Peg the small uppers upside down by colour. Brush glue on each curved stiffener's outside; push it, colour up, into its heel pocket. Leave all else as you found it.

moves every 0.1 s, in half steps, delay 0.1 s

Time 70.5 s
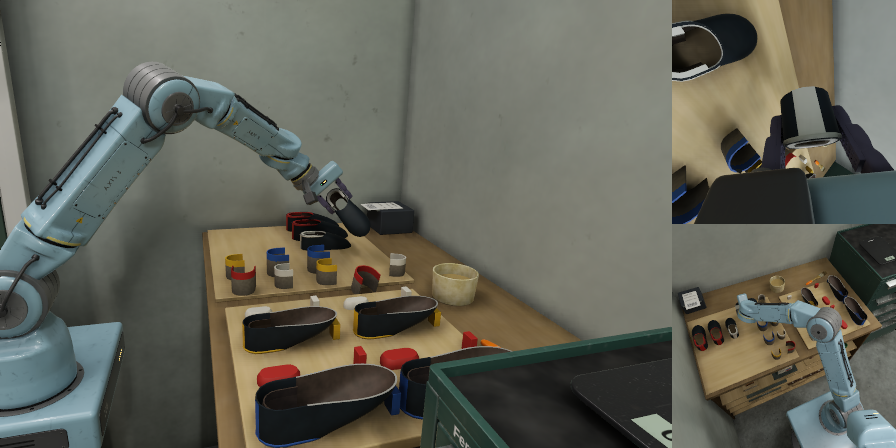C516 R501565523565574520574433507046e426500449

R521478517554550496500
R519480517554546496500
R519480517554542496500
R519482515554538494500
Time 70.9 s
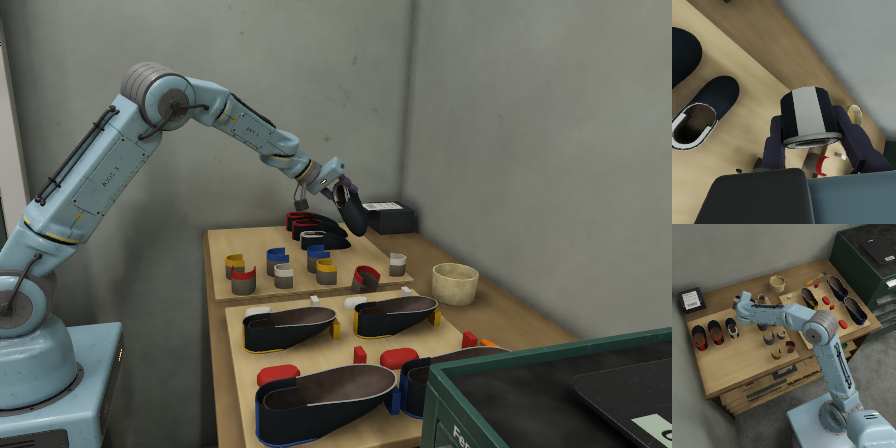C516 R506560527575562523564442449046e422499454

R519484515554534494500
R519486511552530494500e506506506
R518488509552530494500
R518490509552528494500
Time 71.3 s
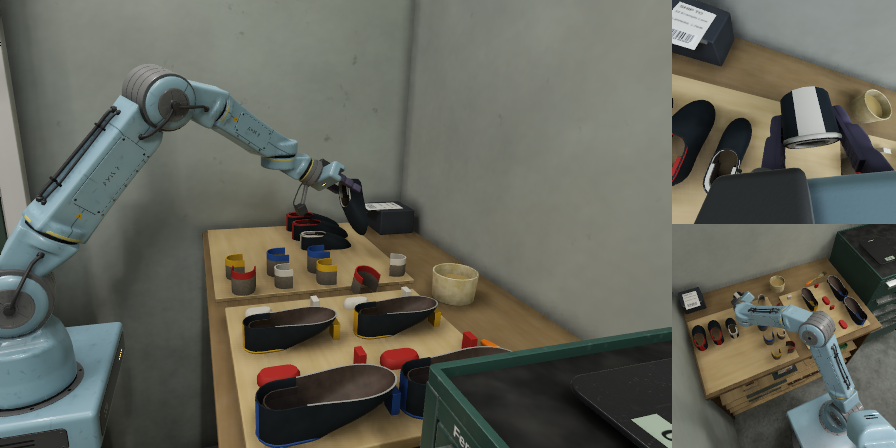C516 R510557530583550526548463420046e422500456

R517494511552526494500
R518512507548524494500
R514536507538520496500
R504558504520512509500
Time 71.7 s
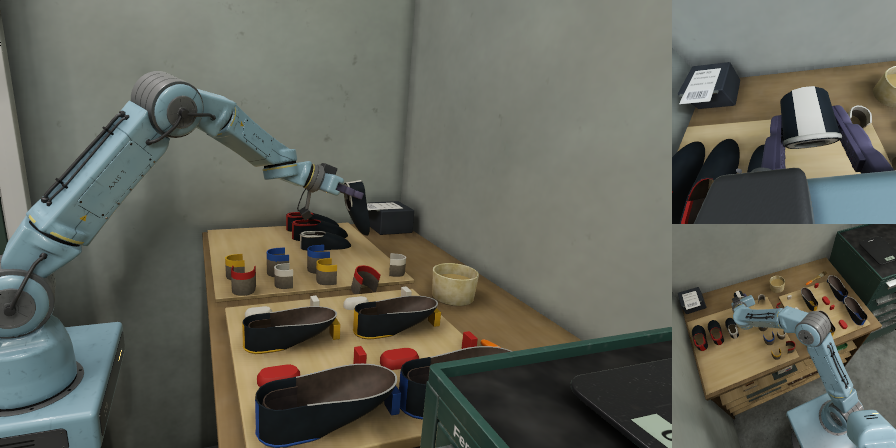C516 R514558532589537525530493405046e424503459

R490566498503506522500
R478556491493502532500
R470542489488500541500
R463534488486500547497
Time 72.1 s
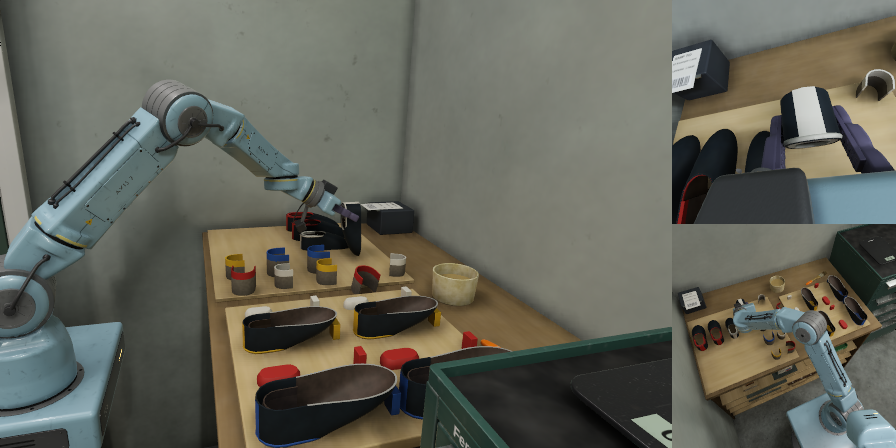C516 R510571531580556522526500403046e428506459

R461546488486500551500e527512479
R459552488484500555500e541526478
R464558490485500561500
R462552492485500565500
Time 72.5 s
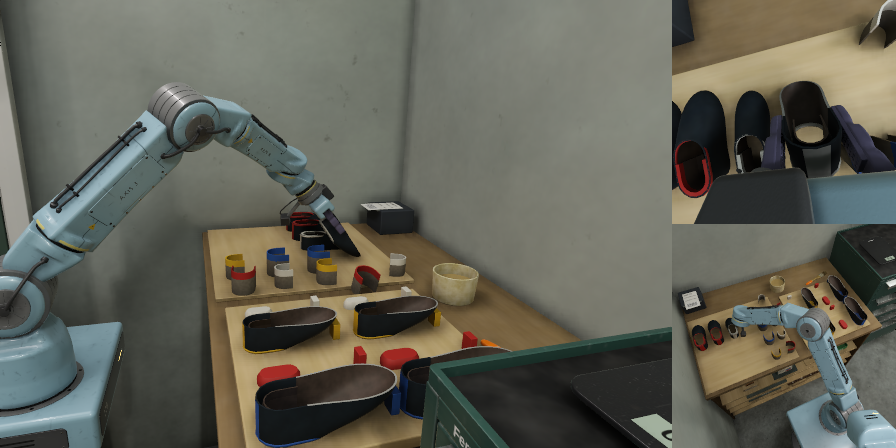C516 R501580528552584513526499403047e435510455

R466548491483500565500
R472540493485498559500
R480536497488498549500
R488540499490500538500
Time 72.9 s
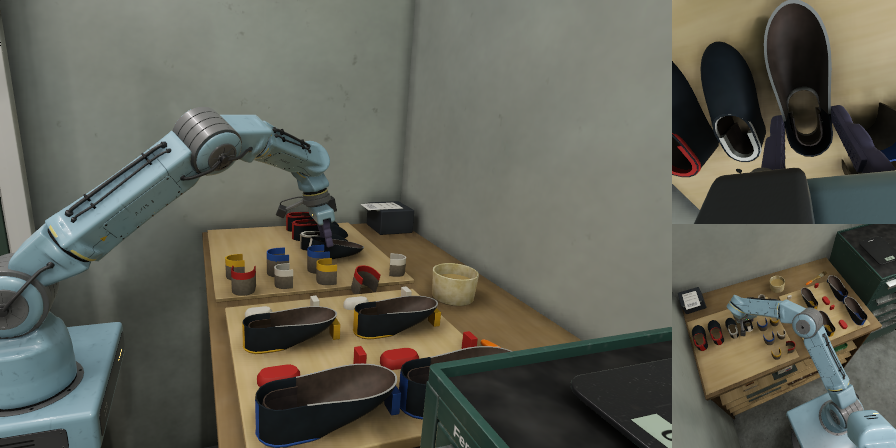C516 R494588527513599503526500403047e443521459

R496540500495500524505
R498530498497500514500
R500510498498500508500
R502488500
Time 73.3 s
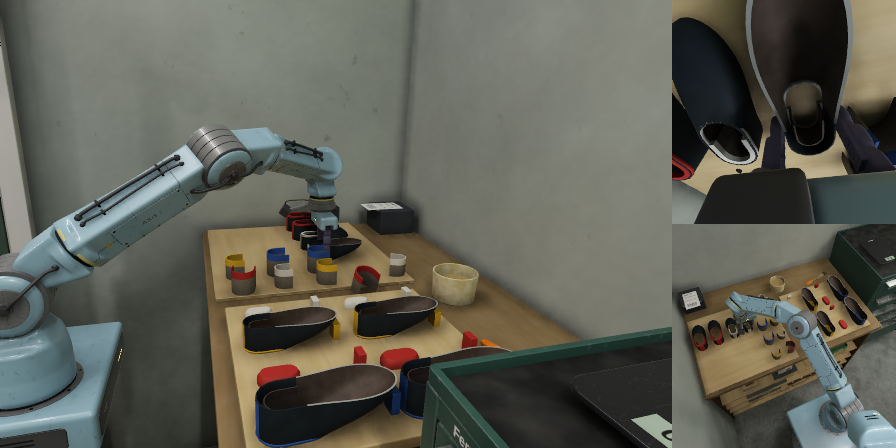C516 R493591527501600500526500403047e445526461

R502458500
R502432500e488484503
R502428498e488484503
R500438498
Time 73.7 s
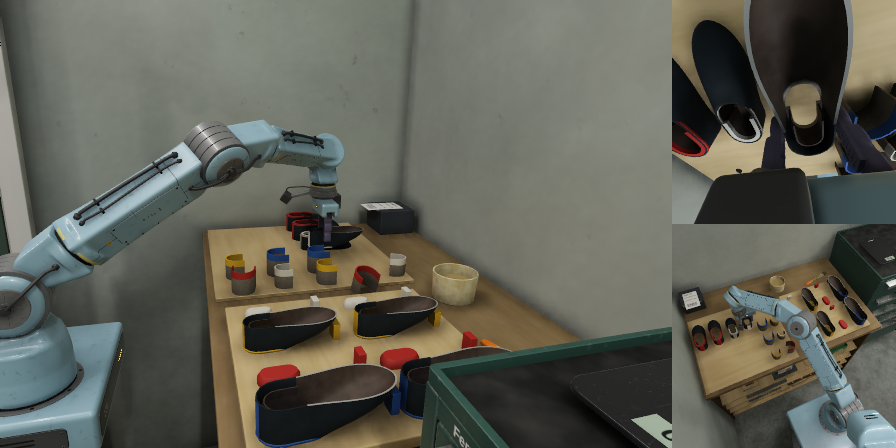C516 R494581527500600500526500403046e444525462

R503462486
R509486468
R517500437
R520502415
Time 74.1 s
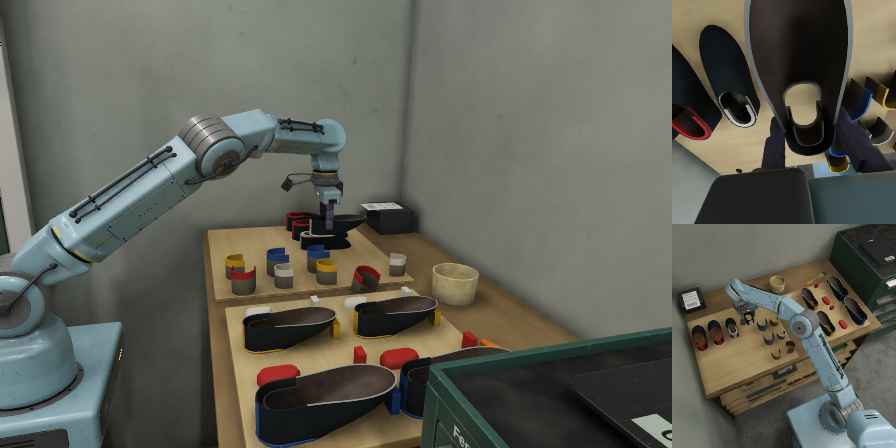C516 R495575522500600500526500404046e442521460

R526500397500498500500
R527500391e504472416
R527500387
R527500389
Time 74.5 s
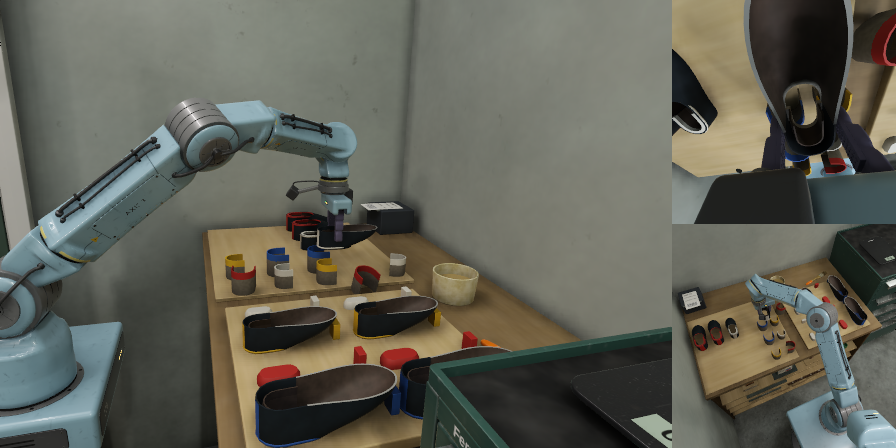C516 R501575499500600500527500404046e443514444

R529500389500498500500
R529500387
R527500389e497492434
R527500393498498500500e497496438
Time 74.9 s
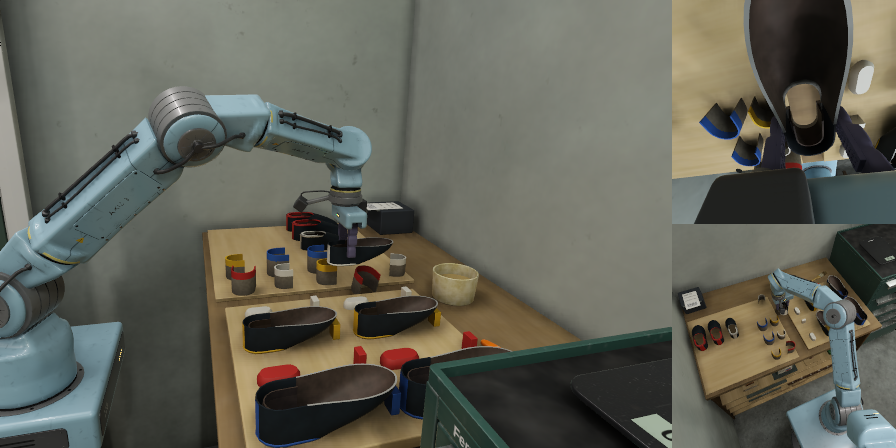C516 R508574471500600501528500404046e442510424

R524506405e500500448
R521508419
R514508445
R509506468
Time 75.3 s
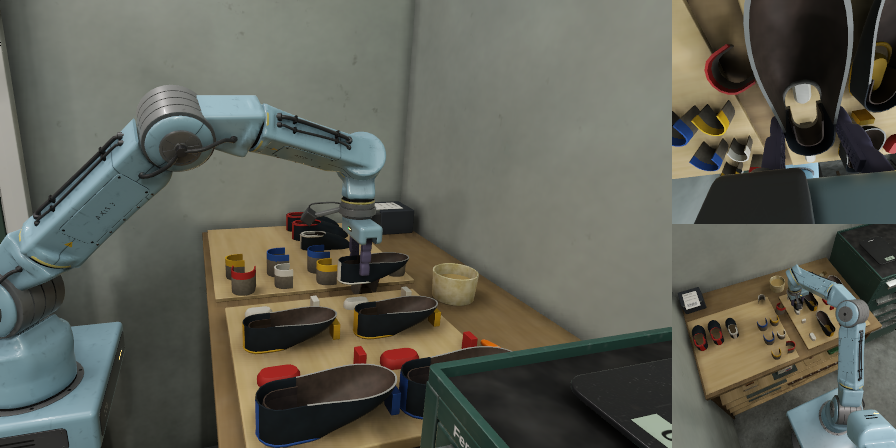C516 R512576454500600500529500404046e442510416

R503504486
hold
hold
hold
hold
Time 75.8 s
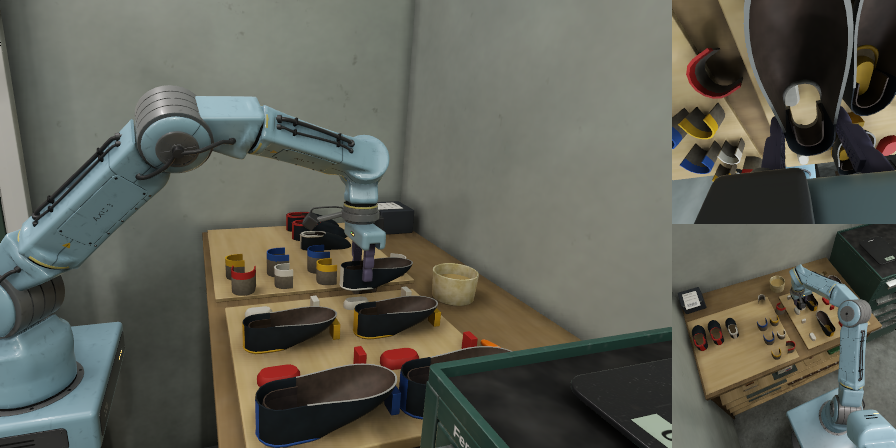C516 R512577452500600500529500404046e442510414

R501504516502502500500
R503510528
R503520520500502500500
R500526506
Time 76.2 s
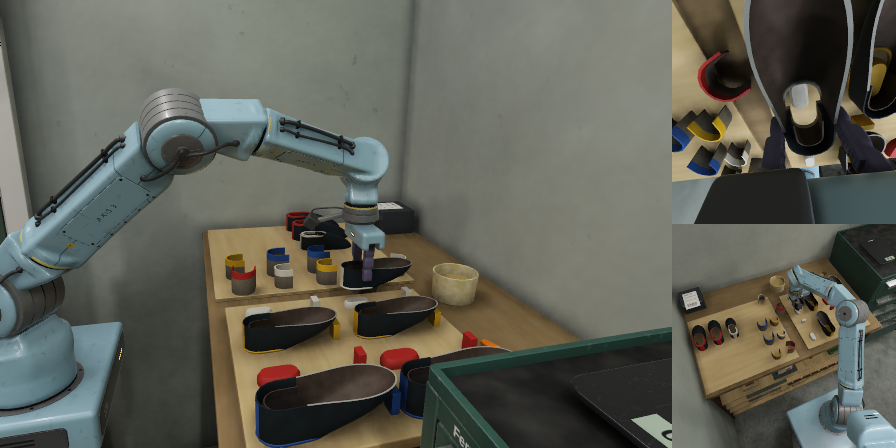C516 R513578455500600500528500404046e443511415

R498532500
R498536498
R498534498
R498528500
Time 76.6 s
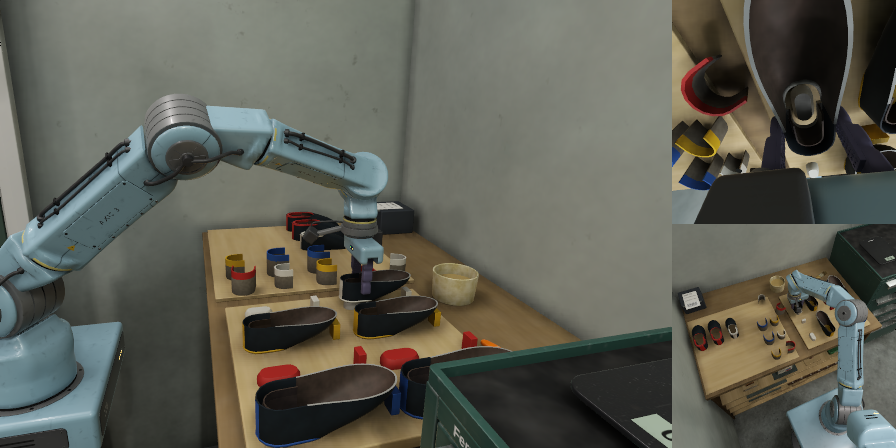C516 R512586455500600500527500404046e445513415

R498522500
R498516498
R498508500
hold
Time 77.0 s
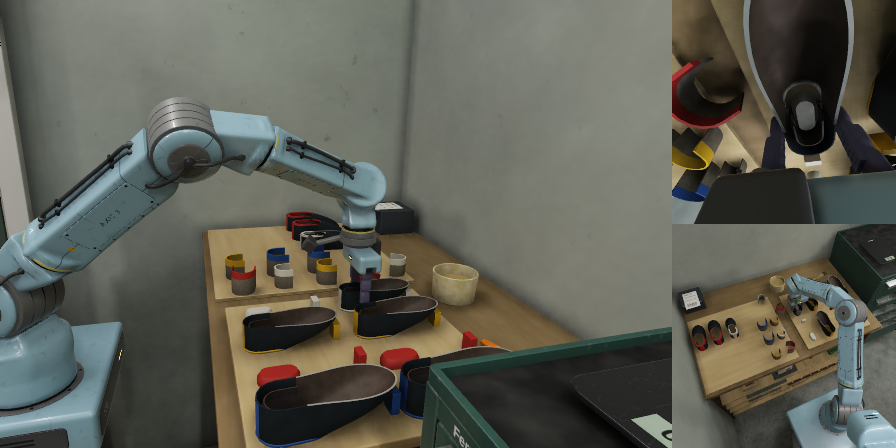C516 R512589455501600500527500404046e445514415

hold
R500500500500500500500
hold
hold
hold
R500500500500500500514
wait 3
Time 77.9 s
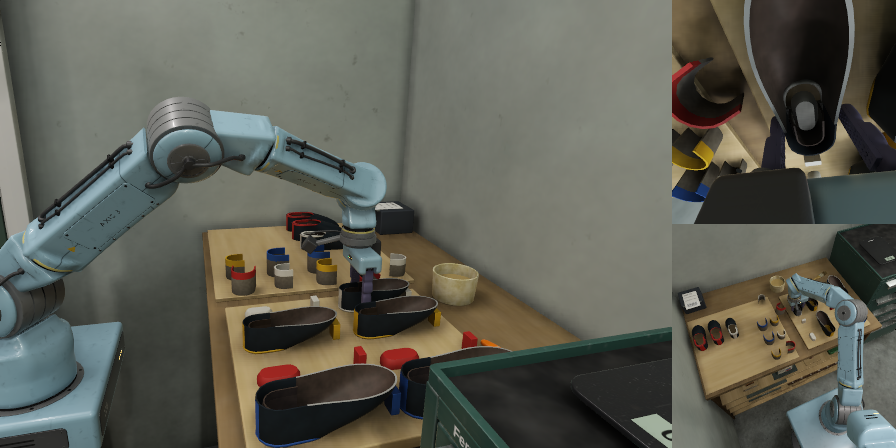C516 R512589455501600500527500404060e445514415

hold
hold
R498484504500500502500
R496466506
R498452506
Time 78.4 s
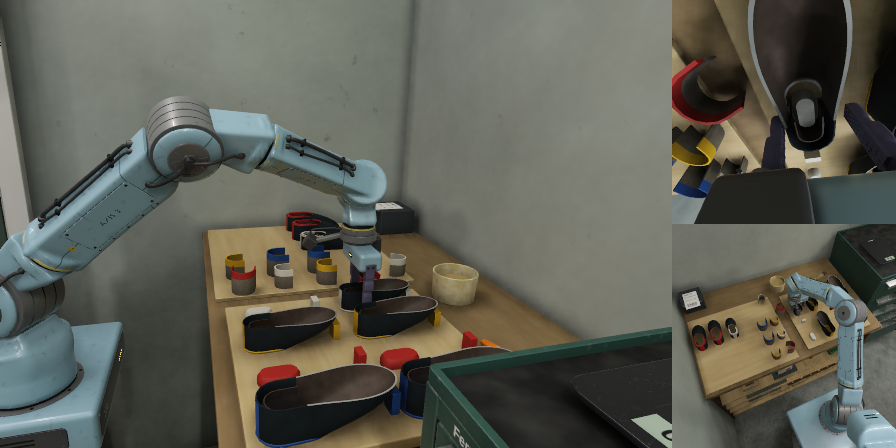C516 R512587456500600500527500404060e445513415

R500448504502500498497
R495466518504500490500
R490488536505500480500e476476495
R485496563510498464500e468468493
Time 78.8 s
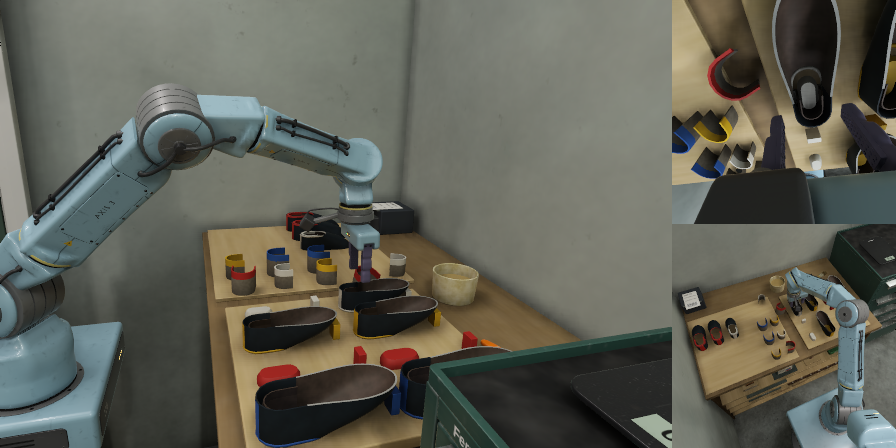C516 R511578459505600502527501404057e441509416

R479494581514496451500e452456504
R472486595512486445500
R474482593506472444500
R477482581494456448500
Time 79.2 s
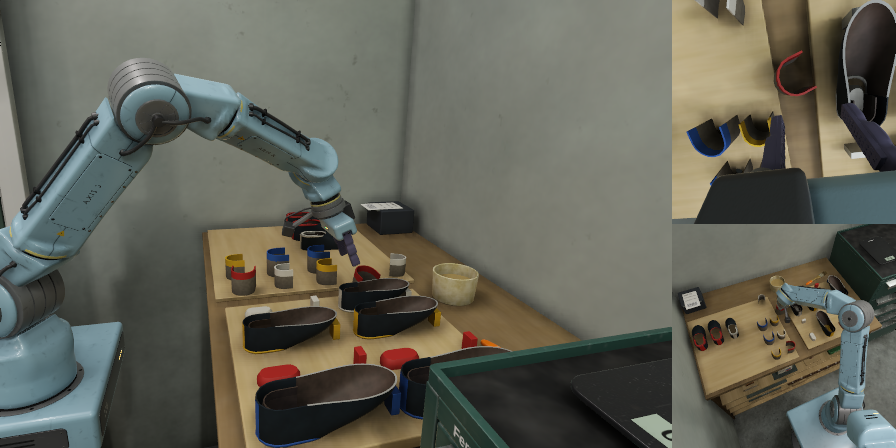C516 R506576480544589513538495407057e429498421

R481488567480446453500
R484494557470440457500
R484494551462436460500
R486498549456436462500e485494535
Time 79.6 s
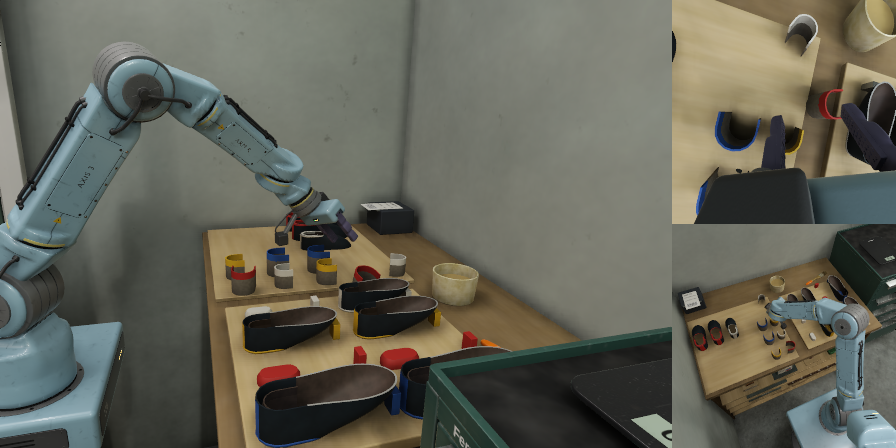C516 R502574493564574521567461436057e421493431

R484500549452438464500
R484502549447438468500
R482502551443442470500
R484504549441444473500
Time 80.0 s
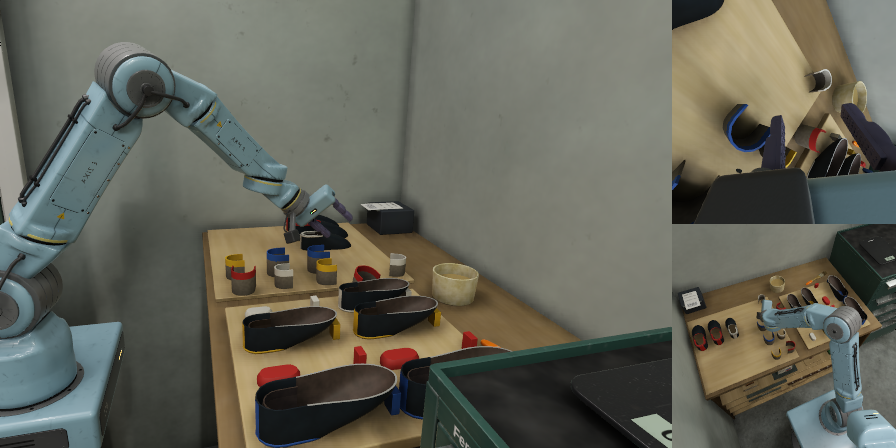C516 R498574504570567525570429493057e420493439

R482506549441444475500
R482508549439444477500
R482512549437446477500
R480512549435446477500
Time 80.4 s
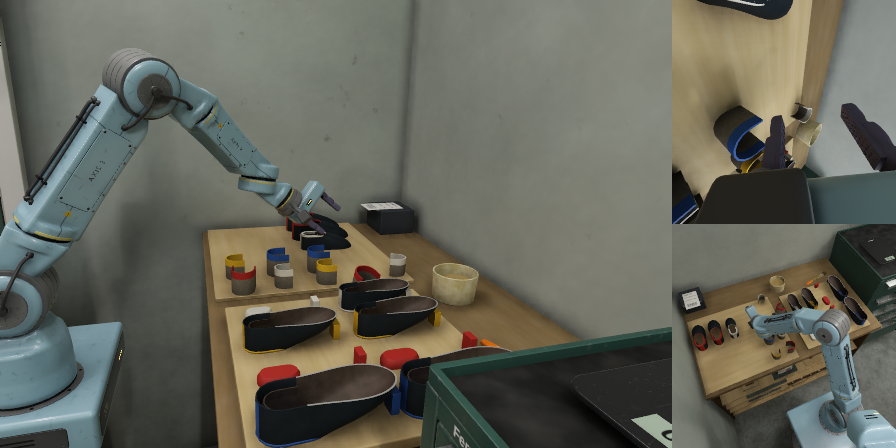C516 R494576515572565524546429553057e419495448

R480512549435446479500
R480512549435446481500
R482514549433448481500
R482510547435450481500
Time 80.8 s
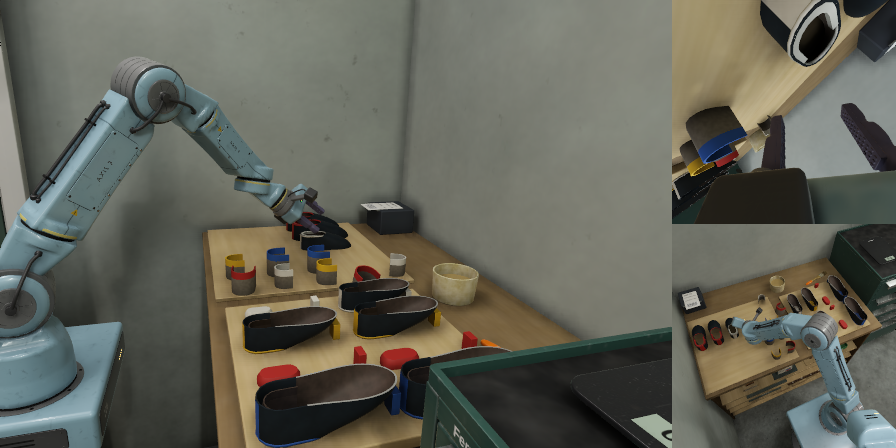C516 R490579524573565522511457589057e418497455

R484510543441452483500
R487508533455462488500
R491506524468474491500
R495504512484488495500
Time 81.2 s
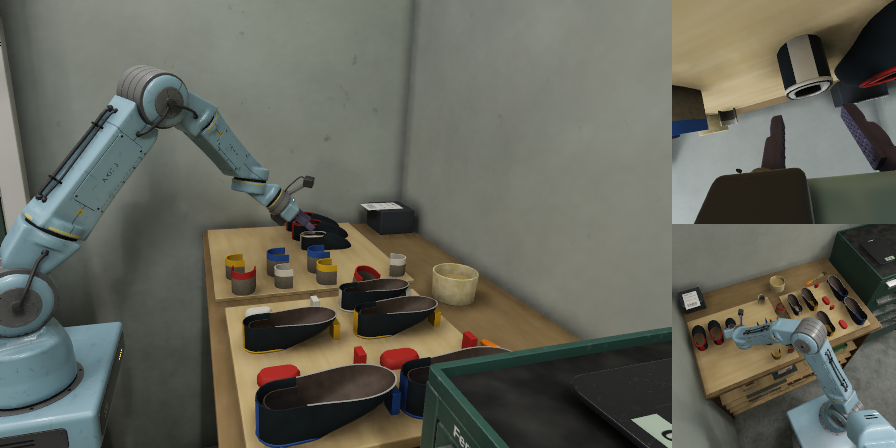C516 R487581533574564520478495597057e416500464

R498502504494496498500
hold
hold
hold
R508526502e518514503
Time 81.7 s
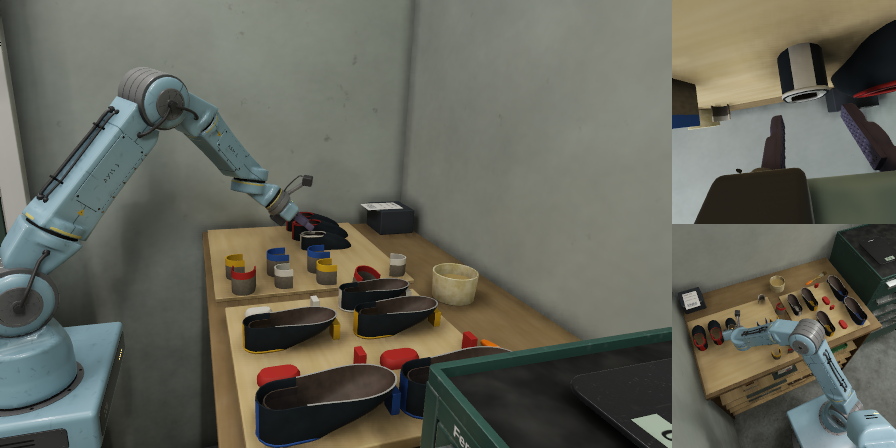C516 R487581534574564519474500597057e416501466

R514554501502498500500
R514560505
R506542508500498500500
R504524506
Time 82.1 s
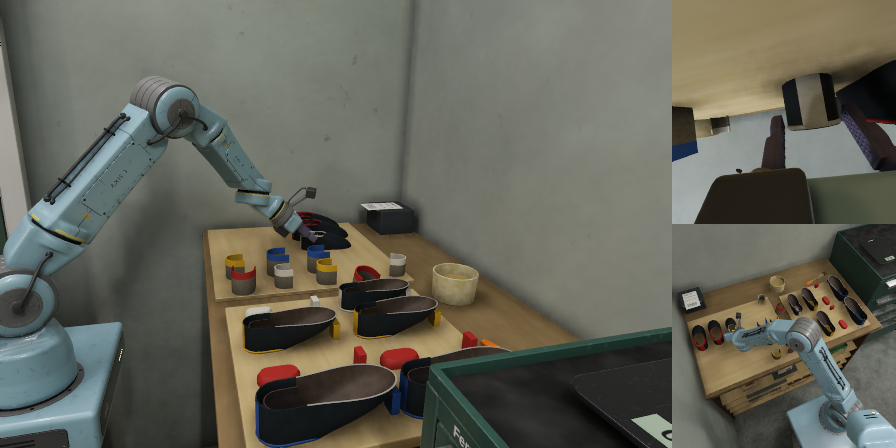C516 R489591534574564520474500596057e421506469

hold
hold
R498500500500500500487
hold
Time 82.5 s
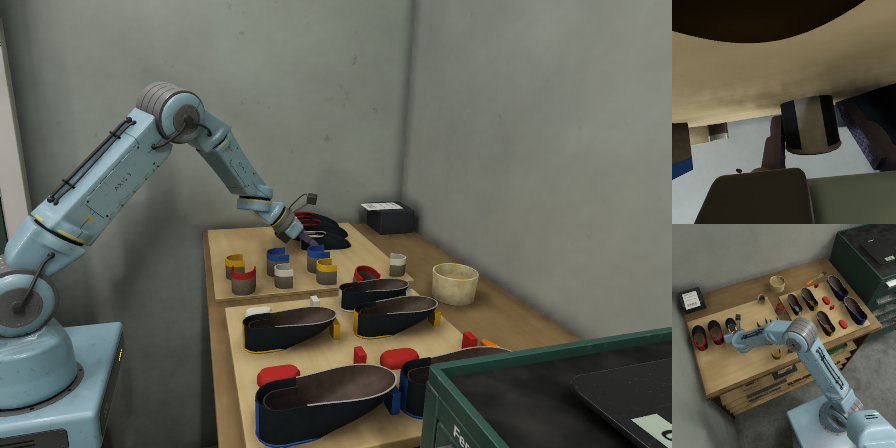C516 R489593535574564521473500596057e422507469

R500500500
hold
R500500500500500500497
R500500500
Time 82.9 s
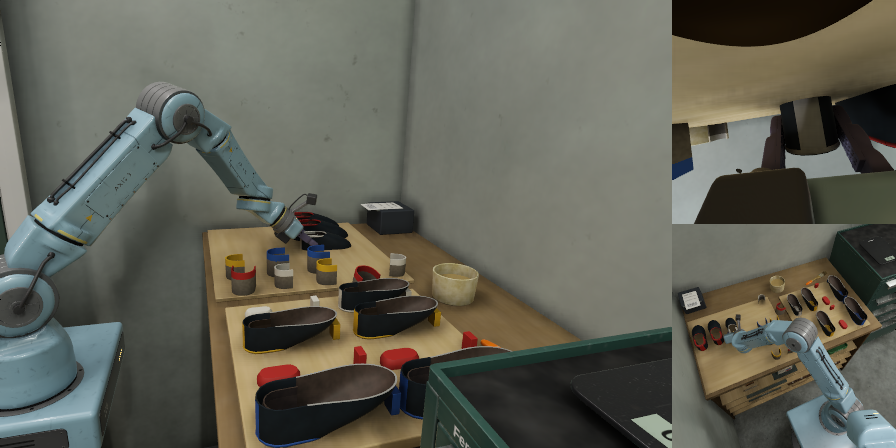C516 R489593535574564521473500596046e422507469

hold
hold
R500484500
R500466498502502500500
R494448496512510501500
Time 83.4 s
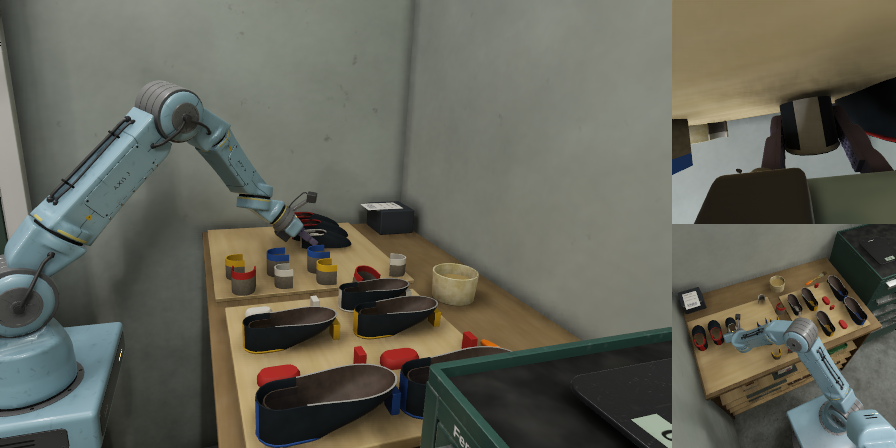C516 R489589535574564521474499596046e421505468

R490440492522520507500
R479442485536532510500
R473452481551544514500
R471460479559552515500
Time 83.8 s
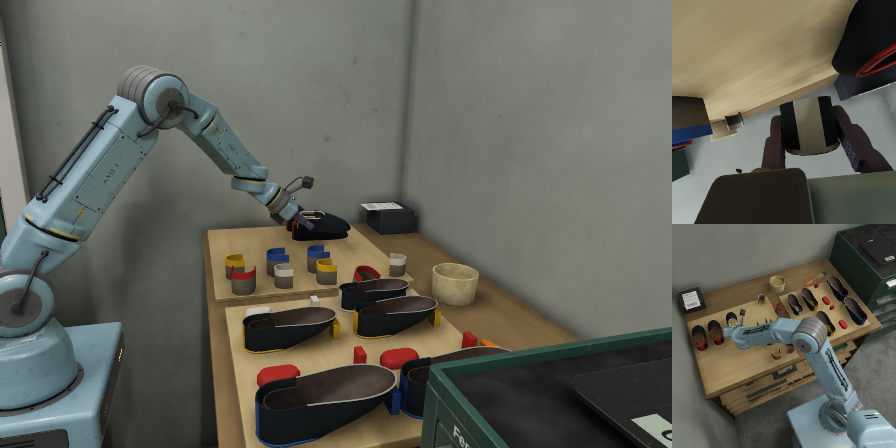C516 R485577532574564521498472596046e415498462

R469466477563554517500
R469470479563554517500
R469474483565556517500
R471480487563556517500
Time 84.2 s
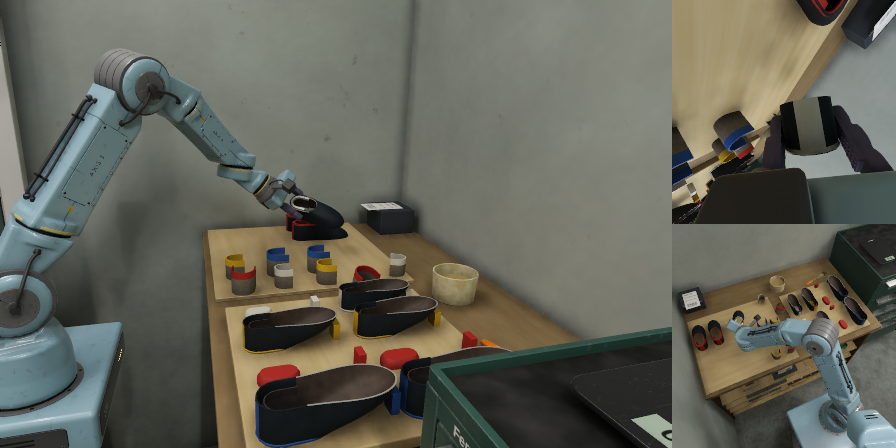C516 R479571528574564521534438571046e411494457

R471480487563556517500
R473478487565556517500e485484479
R475476487565556517500
R477474487563556517500
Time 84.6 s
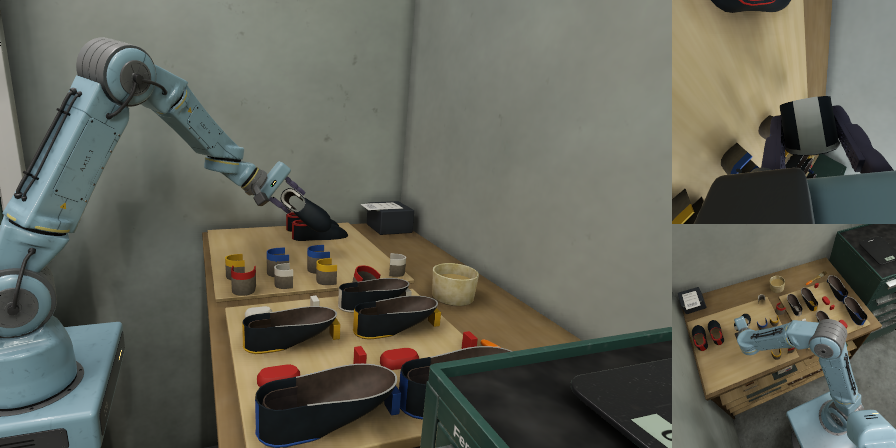C516 R473566525574564521563423514046e406490452

R478472489563556517500
R479472487563556517500
R481476487563554517500
R483478487563554515500
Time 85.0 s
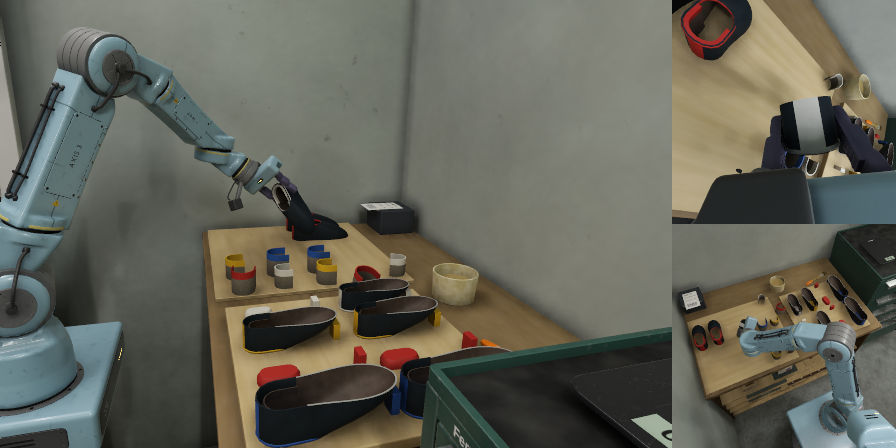C516 R468560522574564520565441452046e401487448

R485480485563556515500
R487488483561554517500
R489500484557548516500
R493522488545538512500
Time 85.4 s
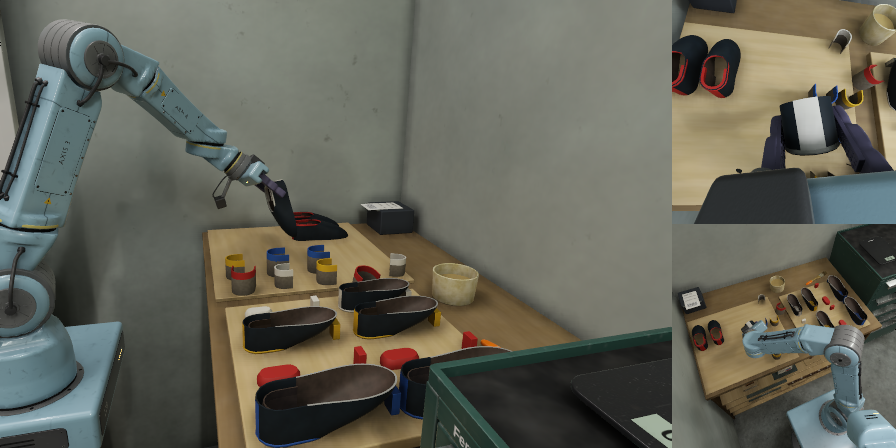C516 R465557518574564520537486408046e396484444

R494548492528526511500
R484568493511512514500
R468574489499504518500
R451570486491502530500
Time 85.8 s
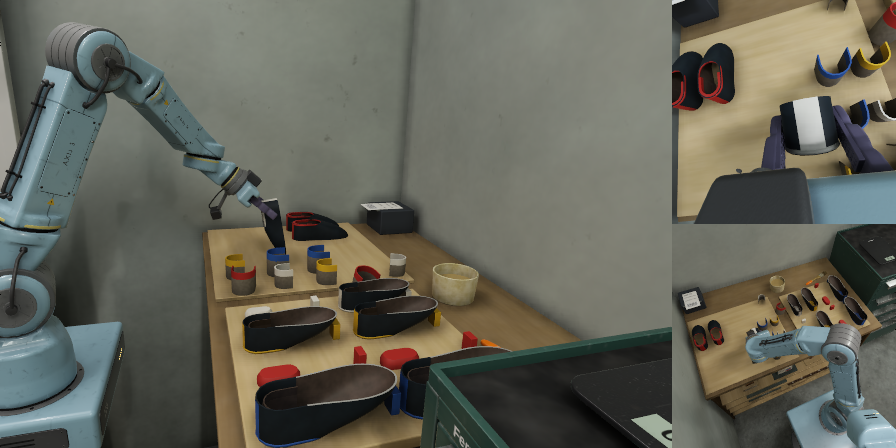C516 R461570516569570519526500403046e399485447

R441564483488500543500e528508493
R445568484484500555500e552518488
R455562486483500561500e570526489
R462552492485498561500e580534491
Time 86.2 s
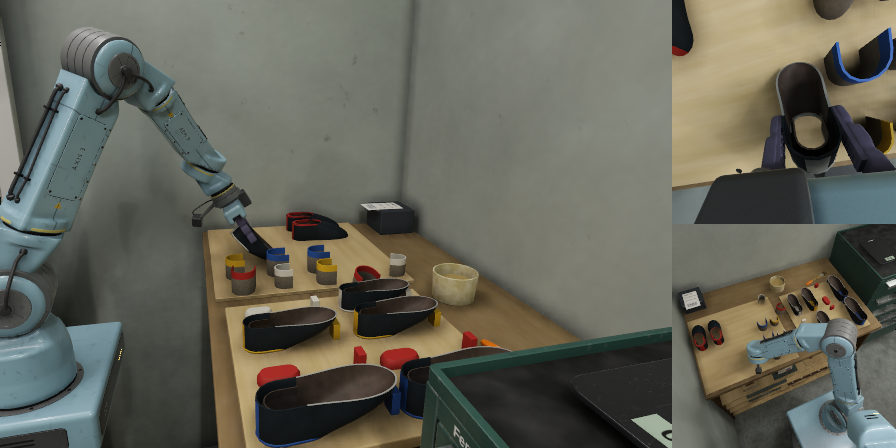C516 R449583513539591509525499403046e408489445

R472542493487498559500
R482534497488498549500
R490536498492498536500
R498534500495500522500
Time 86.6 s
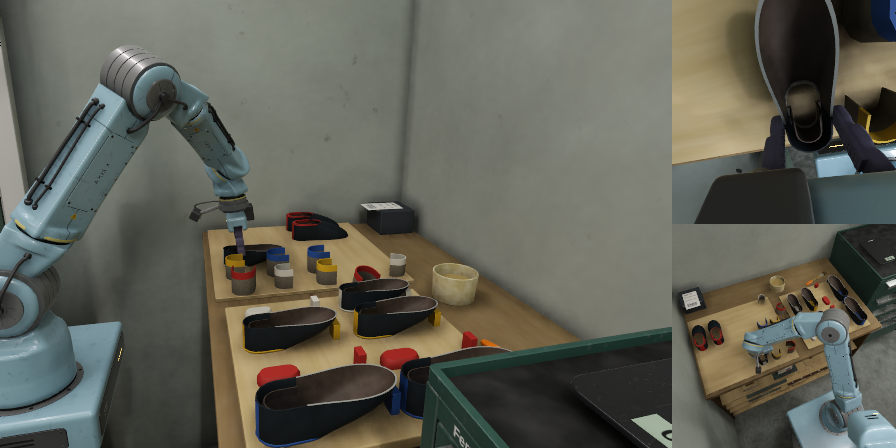C516 R444589512509600502526499403047e420494444

R500522498497500512500
R500502496
R502482494500500504500
R504452490
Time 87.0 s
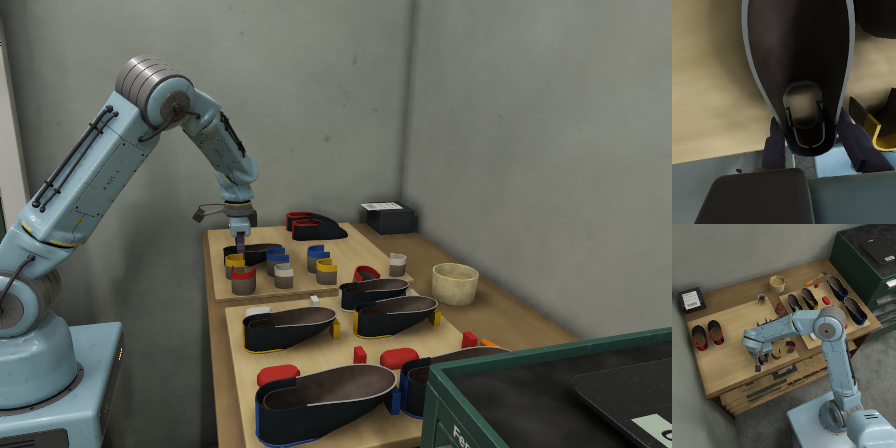C516 R444591511500600500526499403046e425498445

R507430484
R512434463e468472457
R519448441e470472447
R528470413500498500500e467472437
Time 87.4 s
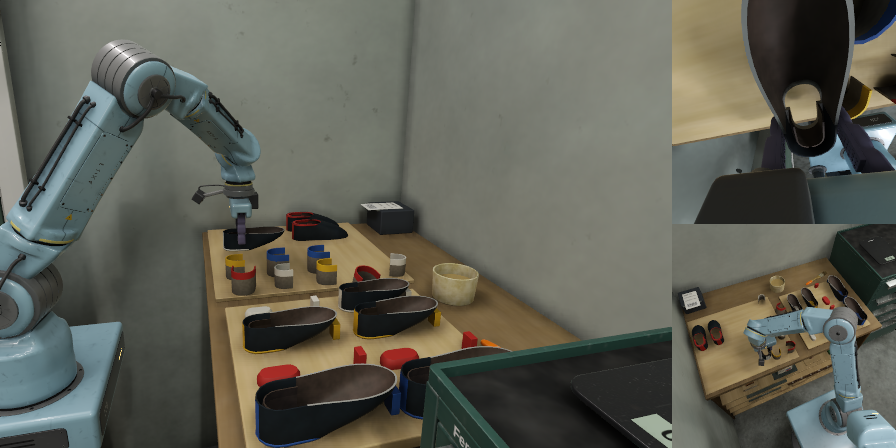C516 R446578505500600500526500403046e419493438

R533488392e463476436
R537496380e463480436
R537498380
R537498380500498502500
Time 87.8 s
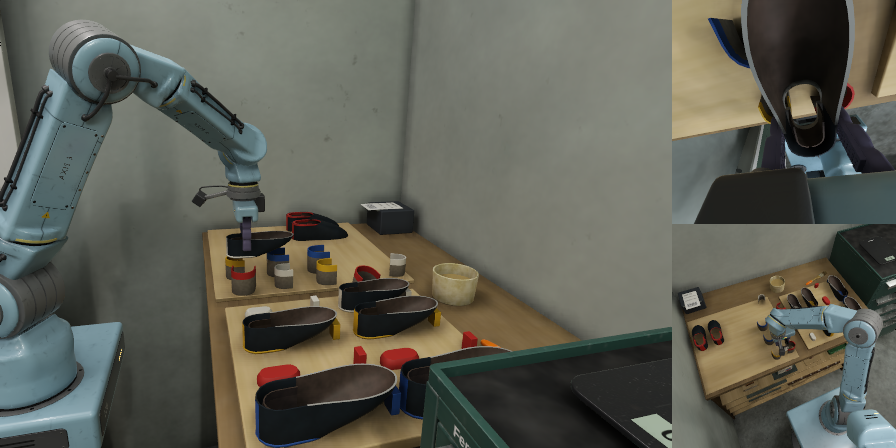C516 R454575482500600500527500404046e411488424

R537500380
R537498382
R535500386498498500500e482496459
R532504397e492502460
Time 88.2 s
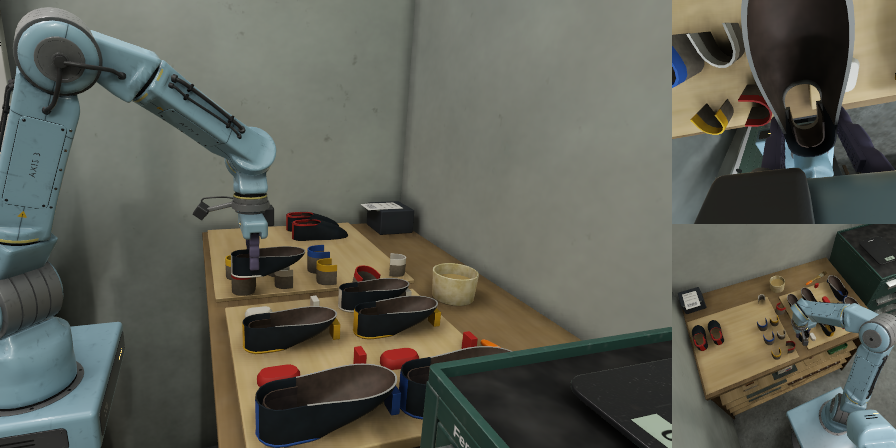C516 R463575452500600500529500404046e404485412

R526510413e499504466
R518512443
R511510468
R505506488
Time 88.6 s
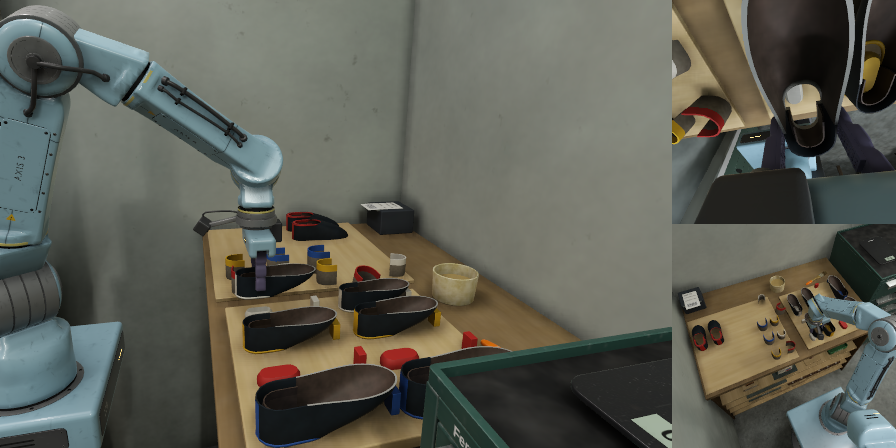C516 R467577439500600500529500404046e404485406

R502502496
hold
hold
hold
R503504516502502498500
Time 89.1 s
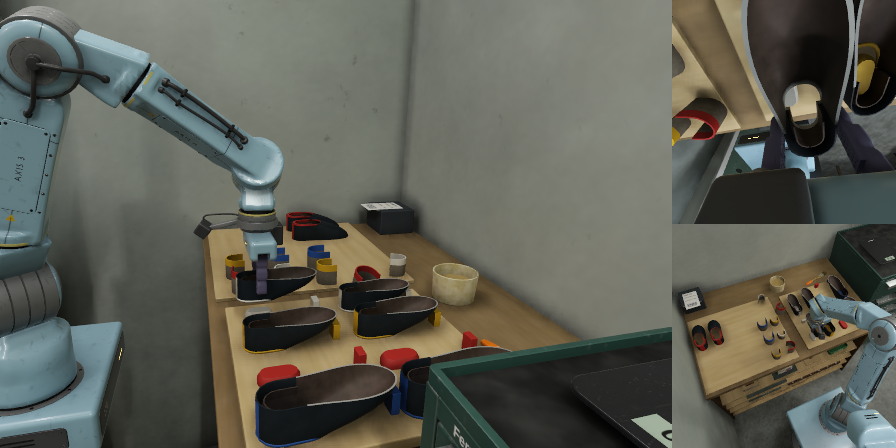C516 R467577438500600500529500404046e404486406

R503510530502504498500
R501518524
R500526508500502500500
R500532500
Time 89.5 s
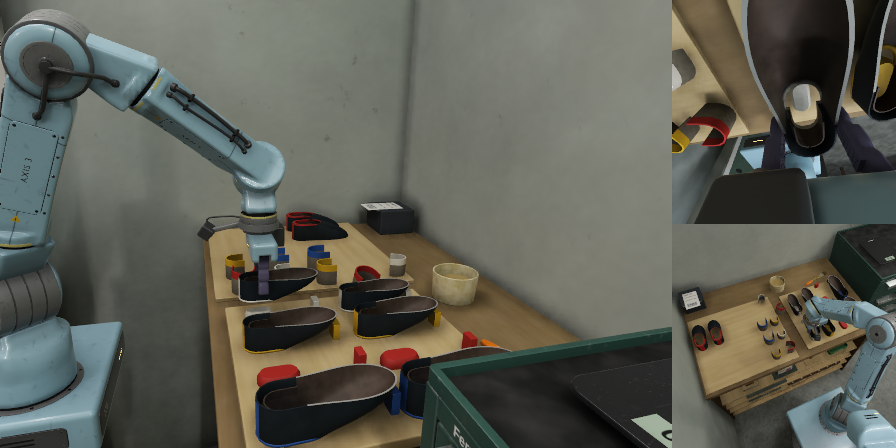C516 R468581442501600500527500404046e407487407

R500534498
R500532500
R500530500
R500522500
